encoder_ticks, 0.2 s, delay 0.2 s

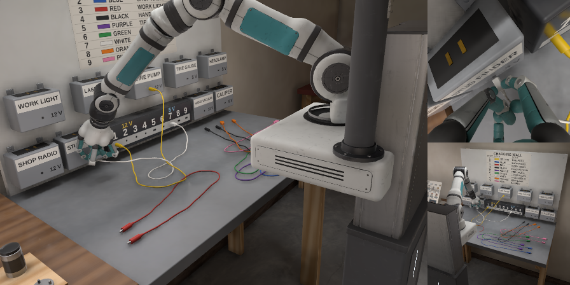R joints -23 53 81 -37 18 -125, 774 248 77, 54 2 -84, -84 0 -54, 39, tips 0 28 100, 13 2 144, 16 22 108, -16 22 108, -12 2 144. Torso joints 752. Base. Camera -253 829 526, 60 -71 -36, -77 -63 -5
1790,2651,2966,1627,2258,627,39,0,28,100,13,2,144,16,22,108,-16,22,108,-12,2,144,752,0,0,2048

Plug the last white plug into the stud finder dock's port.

1792,2657,2951,1643,2263,608,38,0,28,100,1,0,139,16,22,108,-16,22,109,0,0,139,752,0,0,2048
